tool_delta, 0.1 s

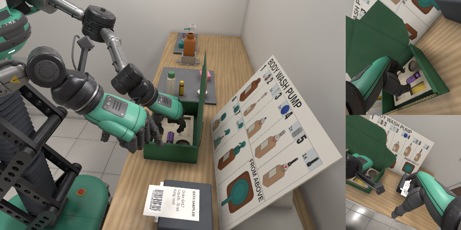R -71 347 385, 2 97 24, 100 1 -10, 72, tips 15 -12 123, 15 105 124, 6 44 75, -10 40 66, -21 39 60. L 11 475 581, 4 95 30, -100 3 4, 24, tips 15 -20 124, 15 -73 126, 7 -45 66, -10 -42 60, -22 -41 54. Base. Camera 535, 2 59 81, 100 -4 0

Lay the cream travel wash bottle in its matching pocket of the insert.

R501500500500500500499t500500500i500500501m500500500r500500500l500500500 L476504478502516490510t500507500i500494500m500501508r501503504l501502504 B500500500
